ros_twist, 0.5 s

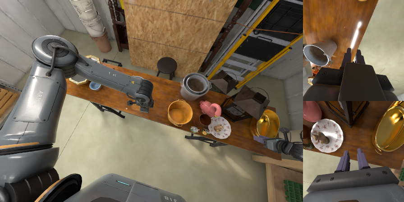R 422 -662 932, 35 8 -93, 34 -94 5, 26. L 417 103 991, 14 2 -99, -99 -9 -14, 17. Base. Camera 213 15 1668, 35 10 -93, 26 -96 0

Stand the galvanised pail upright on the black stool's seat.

right_twist: {linear: {x: 0.000, y: 0.000, z: 0.000}, angular: {x: 0.00, y: 0.00, z: 0.00}}
right_gripper: {position: 0.026}
left_twist: {linear: {x: 0.000, y: 0.000, z: 0.000}, angular: {x: 0.00, y: 0.00, z: 0.00}}
left_gripper: {position: 0.017}
cmd_vel: {linear: {x: 0.231, y: 0.023}, angular: {z: -0.531}}
